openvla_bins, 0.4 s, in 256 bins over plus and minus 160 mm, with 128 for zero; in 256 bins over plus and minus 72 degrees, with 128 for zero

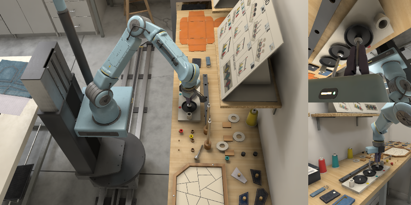R 169 -10 1412, 10 63 77, -59 66 -47, 7. Base. Camera 1169, -10 -63 -77

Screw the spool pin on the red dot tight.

128 128 128 130 140 142 0 128 128 128
